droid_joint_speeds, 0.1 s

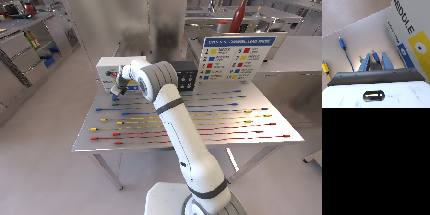R joints -35 48 72 31 42 -61, 631 486 28, 12 49 -86, 97 -24 -1, 35. Torso joints 438. Base. Head 3 46. Camera 4 154 591, 70 4 -72, 5 -100 0

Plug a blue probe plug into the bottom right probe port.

[0.00, 0.08, 0.00, 0.04, -0.06, -0.06, 0.69, 0.001, 0.000, 0.000, 0.00, 0.00, 0.00]
